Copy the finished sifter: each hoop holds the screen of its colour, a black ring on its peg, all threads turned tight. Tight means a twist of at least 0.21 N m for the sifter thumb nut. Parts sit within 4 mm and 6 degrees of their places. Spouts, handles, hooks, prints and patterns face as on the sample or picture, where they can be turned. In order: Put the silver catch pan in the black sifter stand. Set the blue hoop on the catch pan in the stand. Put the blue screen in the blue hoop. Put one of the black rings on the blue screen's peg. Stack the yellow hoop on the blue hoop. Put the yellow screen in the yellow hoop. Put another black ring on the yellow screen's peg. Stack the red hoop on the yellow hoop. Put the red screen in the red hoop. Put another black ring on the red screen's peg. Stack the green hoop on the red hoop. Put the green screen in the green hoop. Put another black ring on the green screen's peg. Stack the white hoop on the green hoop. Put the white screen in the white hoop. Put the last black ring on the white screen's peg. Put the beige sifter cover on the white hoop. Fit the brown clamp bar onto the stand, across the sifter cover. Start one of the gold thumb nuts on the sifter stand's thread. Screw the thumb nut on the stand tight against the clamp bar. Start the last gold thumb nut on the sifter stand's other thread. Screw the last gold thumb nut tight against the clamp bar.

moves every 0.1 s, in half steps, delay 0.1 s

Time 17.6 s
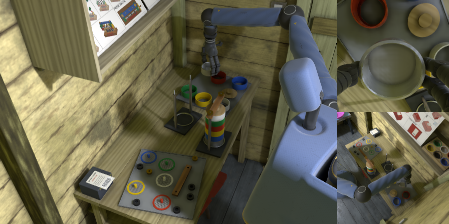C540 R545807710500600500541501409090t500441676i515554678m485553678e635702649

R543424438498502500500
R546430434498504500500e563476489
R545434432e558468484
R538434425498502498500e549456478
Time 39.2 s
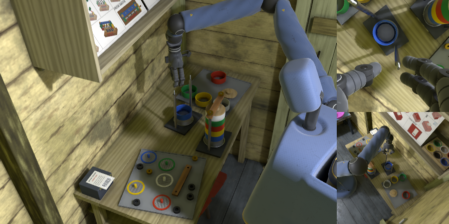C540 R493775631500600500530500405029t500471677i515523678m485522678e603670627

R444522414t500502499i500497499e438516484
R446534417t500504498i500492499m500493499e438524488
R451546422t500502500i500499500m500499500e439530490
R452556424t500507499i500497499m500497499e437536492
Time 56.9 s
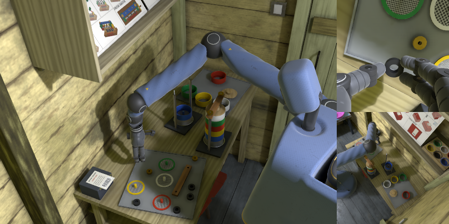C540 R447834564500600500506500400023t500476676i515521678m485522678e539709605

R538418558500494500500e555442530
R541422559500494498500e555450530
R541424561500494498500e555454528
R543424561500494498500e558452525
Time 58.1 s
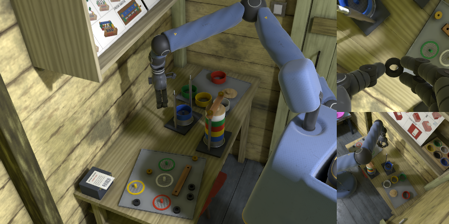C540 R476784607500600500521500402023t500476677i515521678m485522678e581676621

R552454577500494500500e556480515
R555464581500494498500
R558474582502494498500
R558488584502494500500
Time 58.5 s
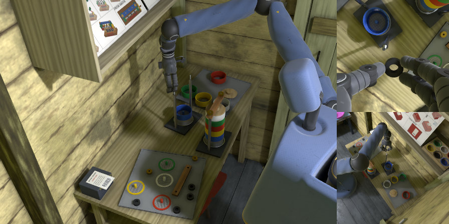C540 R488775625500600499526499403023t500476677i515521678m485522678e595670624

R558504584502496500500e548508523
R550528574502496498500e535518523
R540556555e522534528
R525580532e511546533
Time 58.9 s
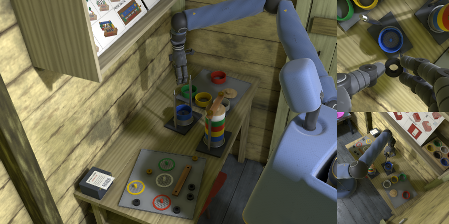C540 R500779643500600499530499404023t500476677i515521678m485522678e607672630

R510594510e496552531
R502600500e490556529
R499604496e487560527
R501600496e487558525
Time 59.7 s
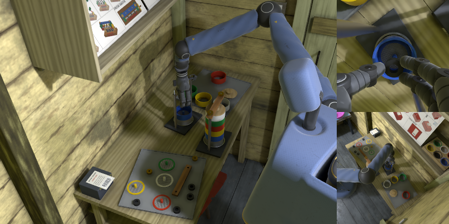C540 R503822646501600500530500404023t500476677i515521678m485522678e604694641

R500532498e497542515
R500516498e497522507
hold
R501498496
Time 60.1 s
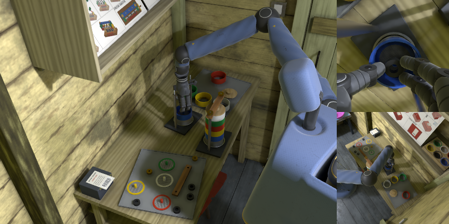C540 R502829646500600500530500404023t500476677i515521678m485522678e604702644

hold
hold
R502500498
R501504496
R501508496
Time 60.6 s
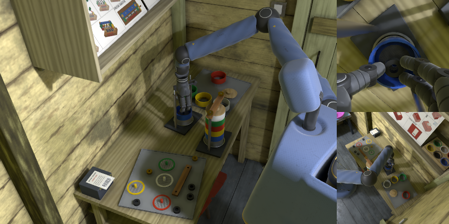C540 R502829646500600500530500404023t500476677i515521678m485522678e604702644

R499512496
R499512496
R499510496
R502508498
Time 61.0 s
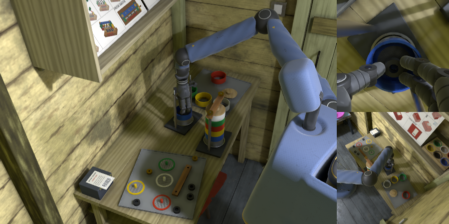C540 R502832645500600500530500404023t500476677i515521678m485522678e603704644

R502506498
hold
hold
hold
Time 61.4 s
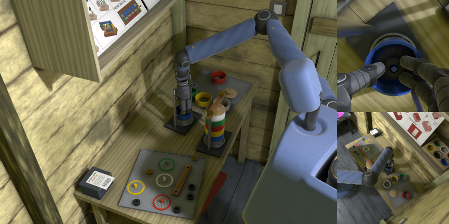C540 R503834645500600500530500404023t500476677i515521678m485522678e603705645

R500498498500498500500t500503499i500499499m500498499
Rt500499500i500499500m500499500
Rt500498500i500502500m500502500
R499494496t500497500i500503500m500503500
R499480496
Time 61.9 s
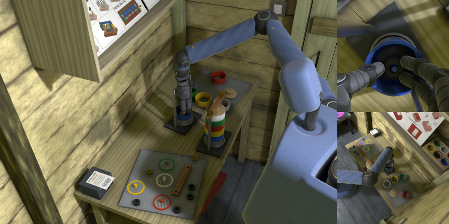C540 R503834646500600500530500405025t500474677i515522678m485522678e603706645

R501462496t500499500i500503500
R502440498502502500500
R500418498t500497500i500505500m500504500e508460488
R499404496t500489500i500512500m500512500e509450484
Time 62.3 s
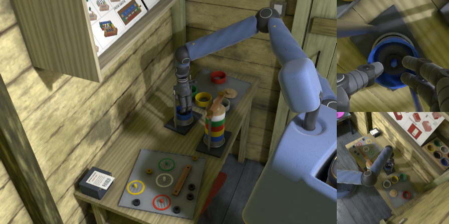C540 R503826645500600500530500405030t500472677i515525678m485525678e605702644

R500394498t500481500i500520500m500520500e509448482
R500394498t500475500i500525500m500525500e508450480
R500394498t500473500i500527500m500527500e506452478
R500394498m500520500e503452477
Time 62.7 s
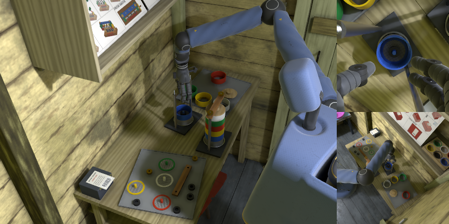C540 R503804645500600500530501404066t500455677i515543678m485543678e608689640

R502396500t500490499e501436467
R513406516e509430463
R529418533e521450475
R548446556i500501500e534480495
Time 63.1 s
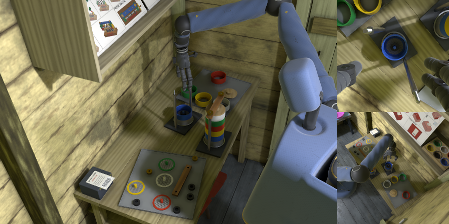C540 R504782647500600500530500404103t500436677i515562678m485562679e611675633

R560474572e540498508
R563498577500502500500e542510516
R564518575e539520519
R558540566502502498500
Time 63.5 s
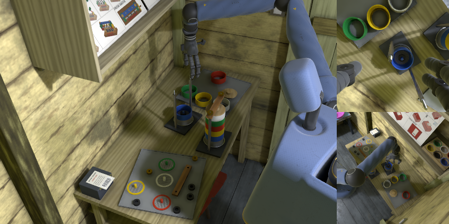C540 R516776662499600500529500404103t500436676i515562678m485563678e621672633

R550558557
R540576545502502500500
R532586536e520566539
R524592526502502500500e511564534
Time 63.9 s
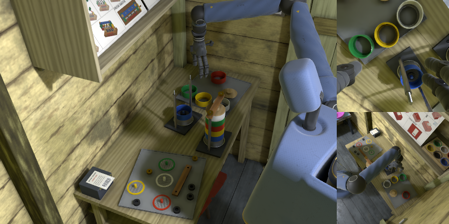C540 R527789676500600500528500404103t500436676i515562678m485563678e629680639

R520596518500504500500e504558528
R515596513e501558524
R513596512502502502500e504568528
R512592510e504574530
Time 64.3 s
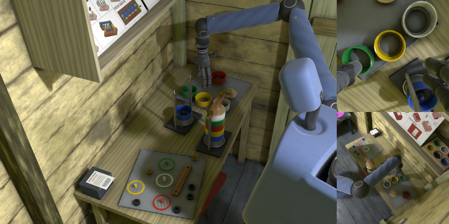C540 R532811681500600499526499403103t500436676i515562678m485563678e630693645

R512586508e506582529
R507570505500502500500e502570522
R504556501
R502534498
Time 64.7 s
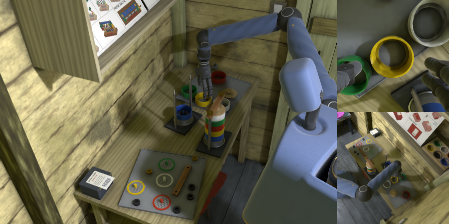C540 R534830684501600500525499403104t500436676i515562678m485563678e631708651

R501522496
hold
R502500498
hold
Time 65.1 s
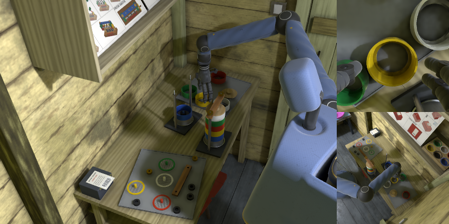C540 R534836684500600500525500403104t500436676i515562678m485563678e631712652

hold
R500502498
R498506498
R498510498
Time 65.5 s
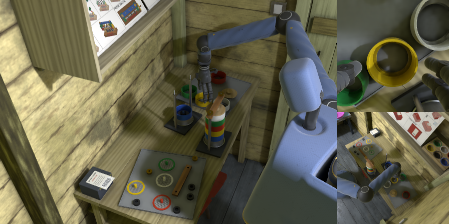C540 R534837684500600500525500403104t500436676i515562678m485563678e631712652

R498514498
R500518498
R500518498e504532507
R500516498e504534507
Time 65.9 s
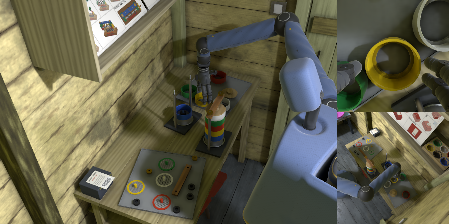C540 R534841684501600500525500403104t500436676i515562678m485563678e630714652

R502516498e501530506
R499512496
R499508496t500505500i500496500m500497500
R499502496m500496500
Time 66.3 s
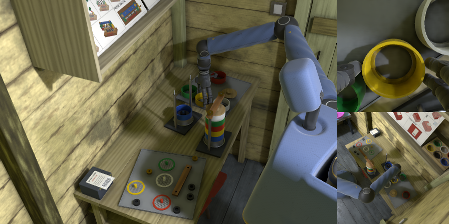C540 R534845684500600500525500403104t500436676i515562678m485563678e631720654

R500500498i500495500
R500498498t500502500i500495500m500496500
Ri500495500m500496500
Rt500502500i500501500m500496500
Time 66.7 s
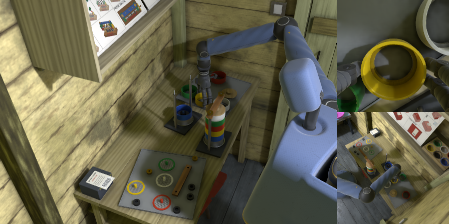C540 R534846684500600500525500403094t500441676i515557678m485558678e630720654

Rt500498500i500501500m500496500
Rt500499500i500500499m500501500
Rt500504501i500495500m500497500
Rt500510500i500492500m500494500
Rt500513500i500490500m500490500
R502494498
R502480498t500513499i500489499m500490499
R499460496
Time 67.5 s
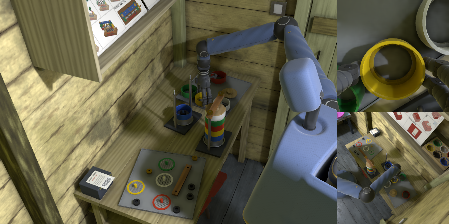C540 R534846684500600500525500403091t500442677i515555678m485555679e631720654

R499436496i500489500
R499416496i500490500
R499400496
R501394496500498500500e508452488
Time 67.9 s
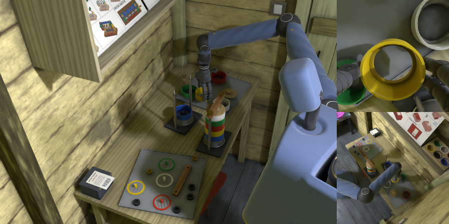C540 R534833684500600500525500403090t500442676i515555678m485555678e633714653

R503390493e507448486
R506390489e507450484
R511392483e509454484
R512394479500498498500e513458485
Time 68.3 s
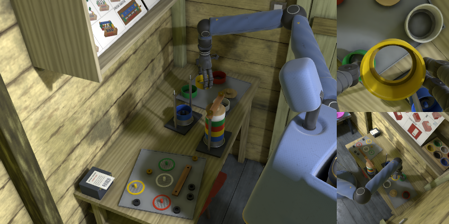C540 R535810683499600500526500403090t500442676i515555678m485555678e637702649

R514396471e515456485
R514402460500498498500e514452481
R501408453e500432469
R483418446e481408455
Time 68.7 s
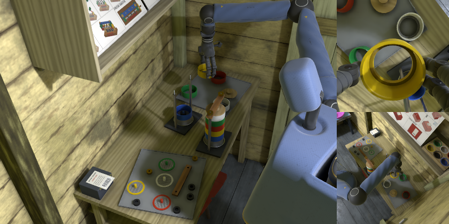C540 R538788677499600500527501404090t500442676i515555678m485555678e642691645

R461432441500498498500e463406448
R444448436e449434459
R430466435500498500500e440468476
R422480436e432488485
